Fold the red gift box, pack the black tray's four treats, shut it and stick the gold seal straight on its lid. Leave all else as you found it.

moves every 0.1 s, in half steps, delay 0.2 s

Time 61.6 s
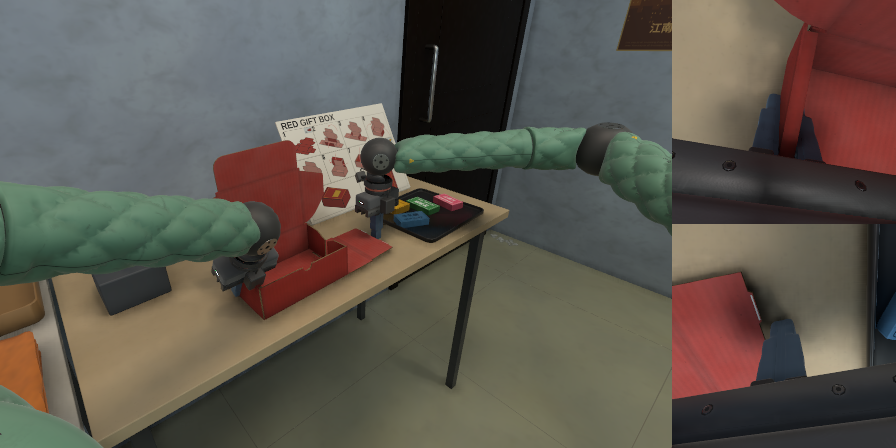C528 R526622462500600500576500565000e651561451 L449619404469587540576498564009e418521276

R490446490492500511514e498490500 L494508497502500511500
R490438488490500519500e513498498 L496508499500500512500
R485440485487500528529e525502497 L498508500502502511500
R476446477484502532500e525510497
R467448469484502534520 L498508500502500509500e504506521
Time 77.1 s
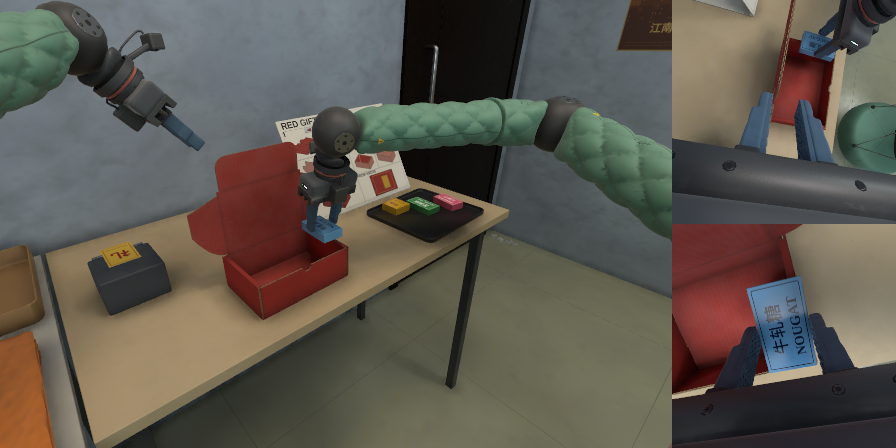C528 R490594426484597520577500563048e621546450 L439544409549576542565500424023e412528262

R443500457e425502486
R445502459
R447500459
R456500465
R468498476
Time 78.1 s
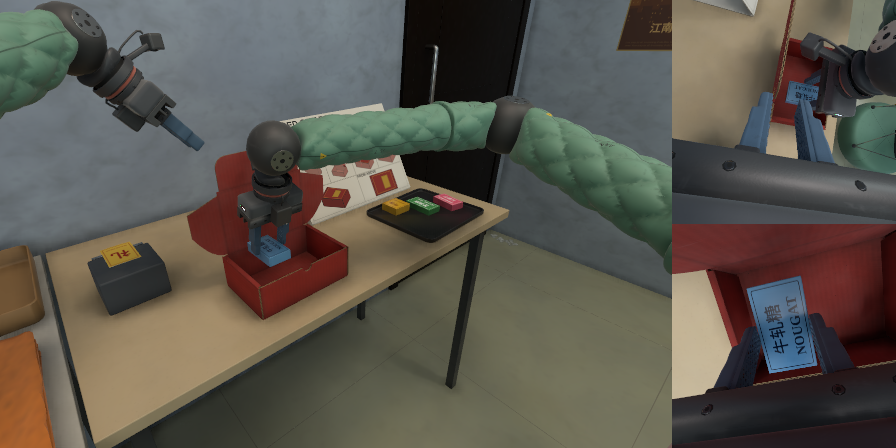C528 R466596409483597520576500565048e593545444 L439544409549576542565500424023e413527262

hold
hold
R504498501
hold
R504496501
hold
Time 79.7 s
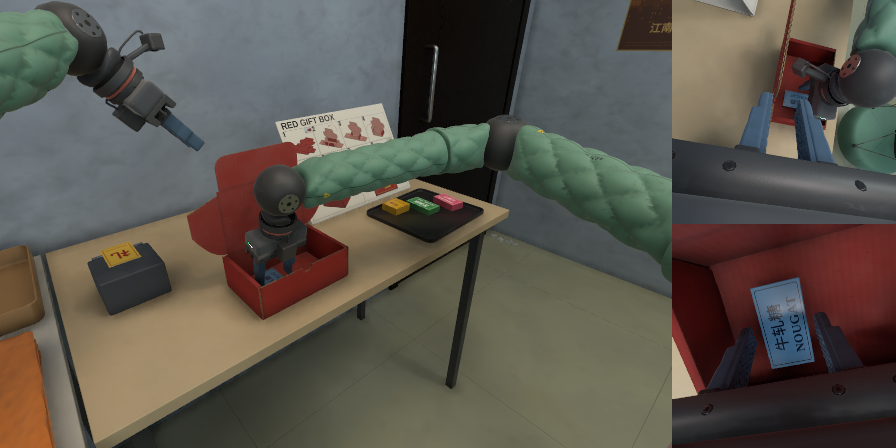C528 R467615409483597520576500565057e593554445 L439544409549576542565500424023e413528262

hold
R504460501
R507422503e501466496
R524400515e520454500
R545400529
R570430548
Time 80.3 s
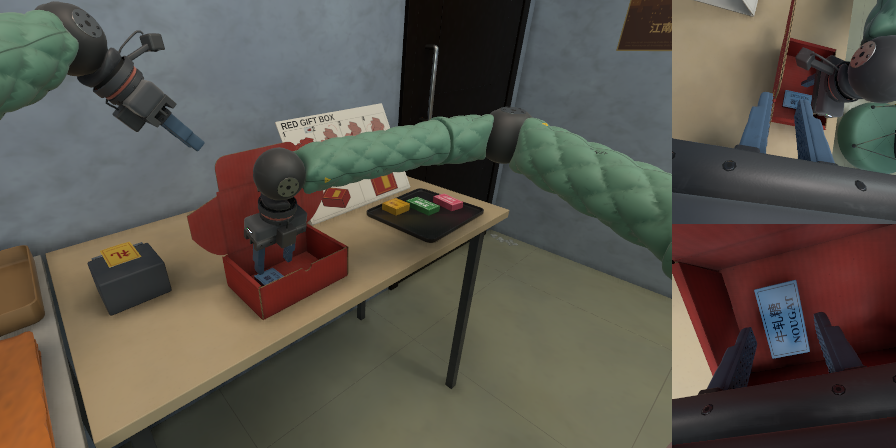C528 R467607409483597520576500565057e594550445 L439544409549576542565500424023e413528262

R590464564
R600486574
R602496574500502500509
R600500572e604516511
R598500571500502500500e605512505
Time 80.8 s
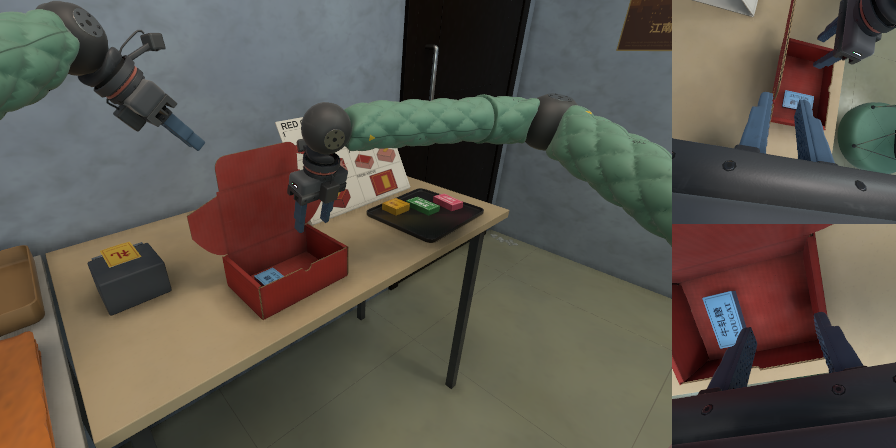C528 R490592425483597520576500565057e617545449 L440544409549576542565500424023e413528262

R600500574500504500500
R596502575
R591502580500502500500
R588504584
R585506587500502498500e578514488
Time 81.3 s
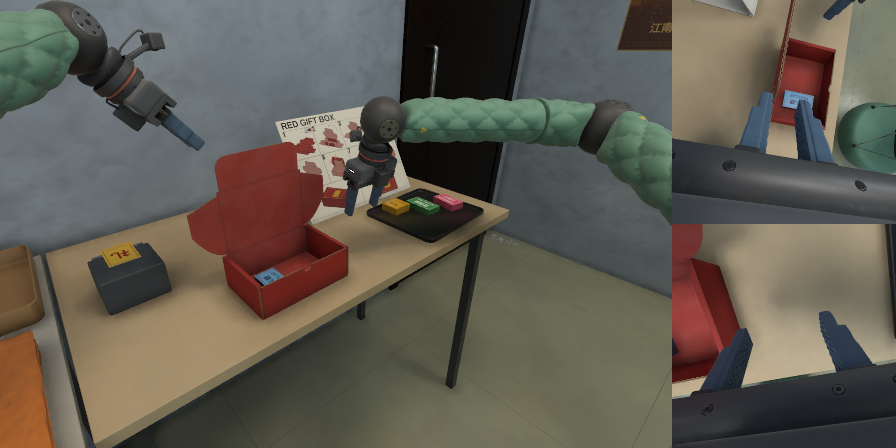C528 R514593444483596520577500563066e648549450 L440544409549576542565500424023e412528262

R583508591500504498500
R580506592
R579508590500502500500
R580508594
R578506592502502500500e543510486
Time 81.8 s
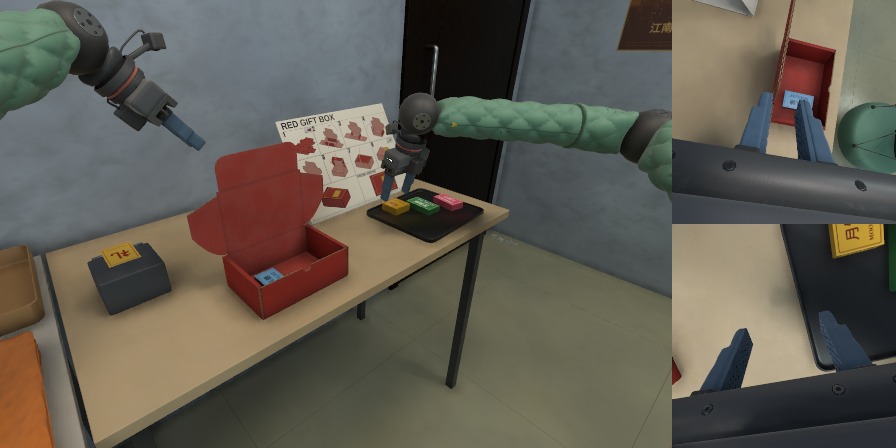C528 R540595471484597520579500562066e672553446 L440544409549576542565500424023e412528262

R579506590502504500500
R577504590
R565504575
R548502556500502498500
R525500527
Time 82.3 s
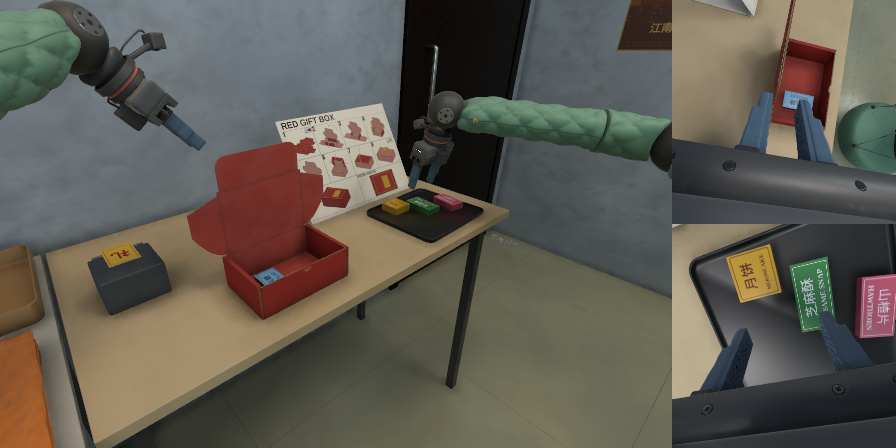C528 R561598497484597520580501560066e687557441 L440544409549576542565500424023e412528262

R507498505502502500500
hold
hold
hold
hold
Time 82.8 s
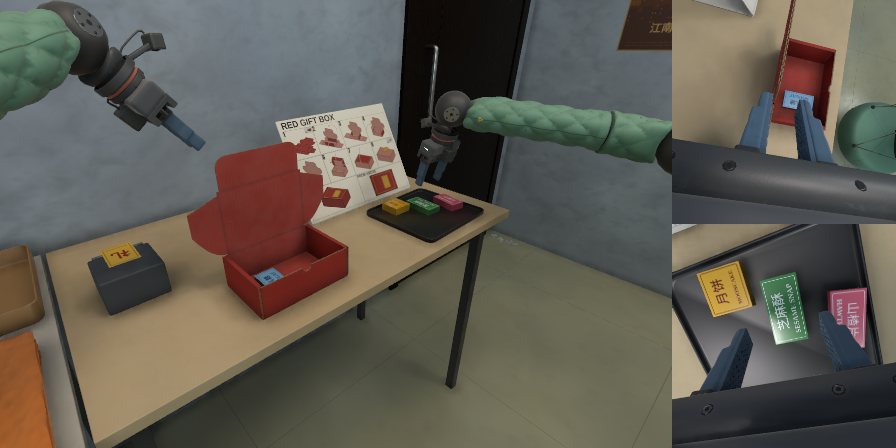C528 R566599503484597521581500559066e690559440 L440544409549576542565500424023e412528262

R498494498
R497494495
hold
hold
hold
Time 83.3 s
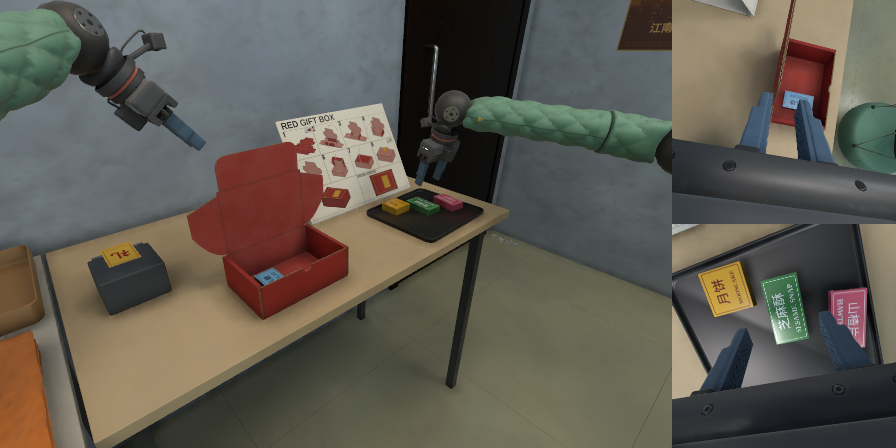C528 R566599503484597521581500559066e690558440 L440544409549576542565500424023e412528262

R500524498500500500503
R500552498e489514506
R500564498e489516506
R501560496500498500500e489516506
R501550496
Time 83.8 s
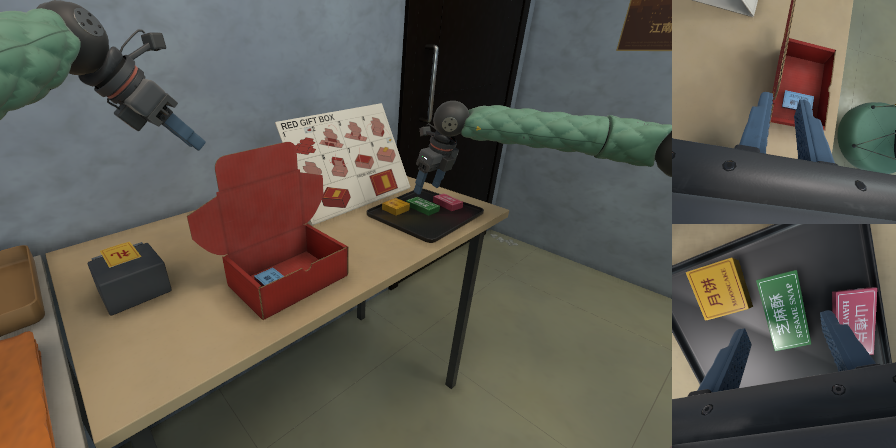C528 R566605503485597521581500559069e690560440 L440544409549576542565500424023e412528262

R501536496
R499520496
hold
hold
R500494498500500500497
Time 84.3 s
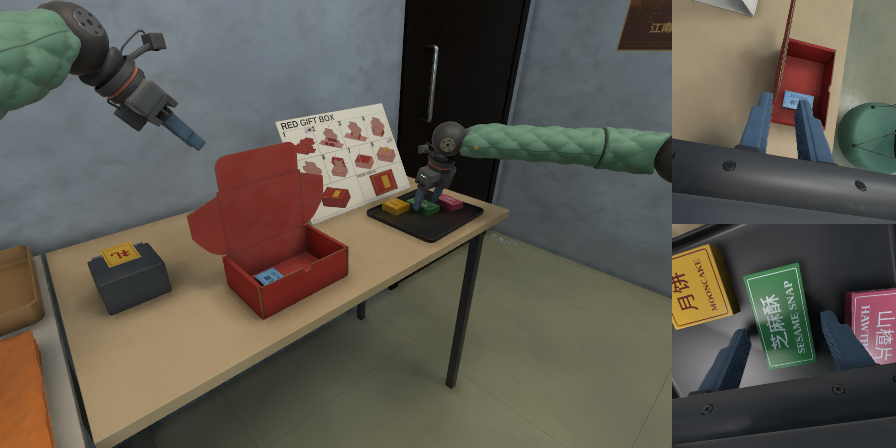C528 R566618502484597521580500560069e691563440 L440544409549576542565500424023e412528262

hold
R500496498
R500496498500500500497
hold
R500496498500500500497
hold
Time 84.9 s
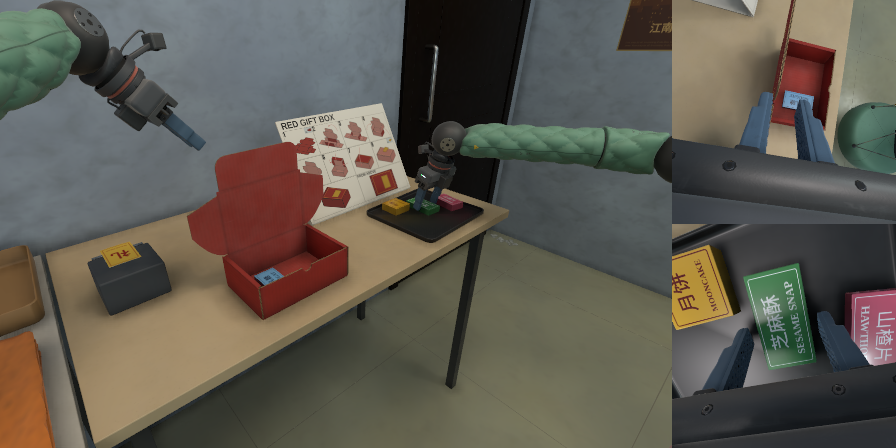C528 R566618502484597520580500560063e691563440 L440544409549576542565500424023e412528262

R500496498502500500497
hold
R499496496500500500497
hold
R500496498500500500497
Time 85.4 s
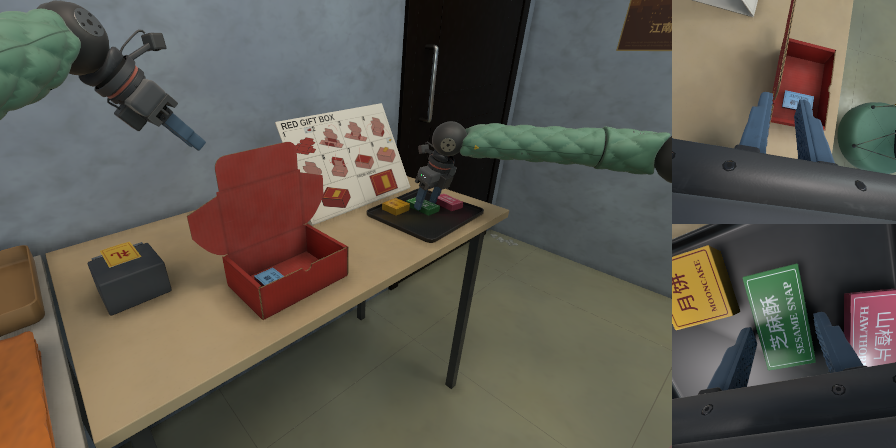C528 R566618503484596521580500560057e691563440 L440544409549576542565500424023e412528262

hold
R500496498500500500497
hold
R498496498500500498497
hold
